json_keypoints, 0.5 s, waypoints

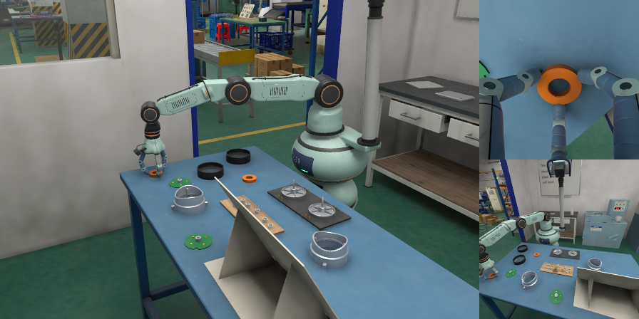R 677 -199 17, 0 1 -100, -1 -100 -1, 51, tips 0 -33 147, 29 17 147, -30 17 147. Base. Camera 1127 1366 749, -44 -81 -39, -88 48 0
{"arm": {"points": [676.4, -200.3, 137.0, 676.8, -163.4, 17.4, 676.4, -234.5, 16.6], "thumb": [0.0, -33.2, 146.5], "index": [28.9, 16.8, 146.5], "middle": [-29.6, 16.8, 146.8]}, "base": [0.0, 0.0, 0.000]}

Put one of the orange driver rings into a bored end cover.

{"arm": {"points": [671.6, -192.6, 163.8, 671.9, -164.2, 44.1, 671.6, -218.5, 43.5], "thumb": [0.0, -18.8, 141.6], "index": [13.0, 7.9, 140.6], "middle": [-12.0, 6.9, 139.8]}, "base": [0.0, 0.1, 0.000]}
